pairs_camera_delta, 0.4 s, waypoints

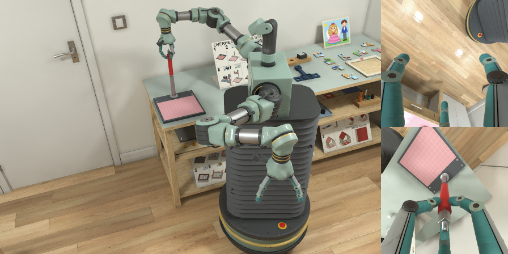R -126 -417 2139, 8 80 59, -53 -46 71, 18, tips 0 -17 145, 15 9 145, -15 9 146. L 311 223 1288, 7 80 59, 6 -60 80, 142, tips 0 82 147, 71 -41 147, -71 -41 147. Base. Camera 1216, -7 -80 -59

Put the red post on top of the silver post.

R: position x=+0 y=+4 z=+3 rotation rx=+0.0 ry=+0.0 rz=+0.3 grip=-14 thumb thumb_x=-1 thumb_y=+21 thumb_z=-12 index index_x=-26 index_y=-15 index_z=-18 middle middle_x=+28 middle_y=-17 middle_z=-20 | L: position x=+0 y=+0 z=+0 rotation rx=+0.0 ry=+0.0 rz=+0.1 | base forward=+0 left=+0 turn_left=+0.0
